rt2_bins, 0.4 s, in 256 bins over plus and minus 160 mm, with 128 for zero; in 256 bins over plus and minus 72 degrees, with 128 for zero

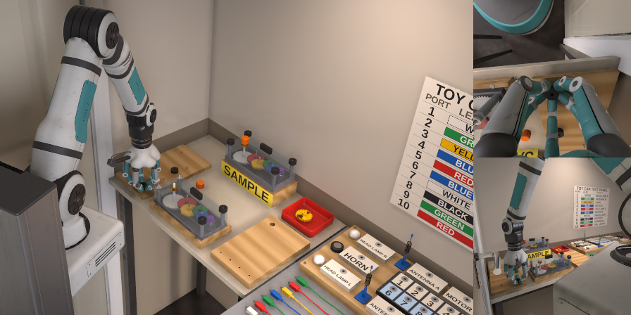R 505 81 829, 0 0 -100, 98 19 0, 19, tips 0 -18 146, 17 -6 146, 11 14 146, -10 14 145, -17 -6 146. Base. Camera -640 -737 1928, 75 34 -58, 45 -89 7

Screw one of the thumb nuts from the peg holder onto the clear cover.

0 127 127 138 128 128 135 250 128 128 128 128 128 128 128 128 128 128 128 128 128 128 128 128 128 128
